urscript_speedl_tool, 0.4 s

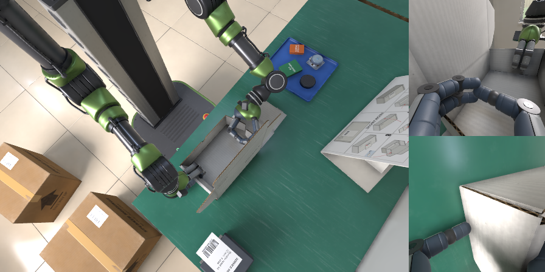R -114 833 130, 48 82 30, 56 -55 62, 22, tips 0 -17 127, 12 23 130, -12 22 130. L 45 765 230, -21 17 -96, -94 23 24, 0, tips 0 4 129, 12 -4 130, -12 -4 131. Base. Camera 846, -10 94 32, 99 11 0

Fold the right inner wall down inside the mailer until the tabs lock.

speedl(in_tool([0.004, -0.006, 0.014, 0.00, 0.00, 0.00]), a=5) # right
rq_move(214) # right
set_thumb([0.000, -0.002, 0.003]) # right
set_index([0.000, 0.003, -0.001]) # right
set_middle([0.000, 0.002, -0.001]) # right
speedl(in_tool([0.001, 0.001, -0.001, 0.00, 0.00, 0.00]), a=5) # left
rq_move(255) # left
set_thumb([0.000, 0.000, 0.000]) # left
set_index([0.000, 0.000, 0.000]) # left
set_middle([0.000, 0.000, 0.000]) # left
set_base([0.000, 0.000, 0.000])
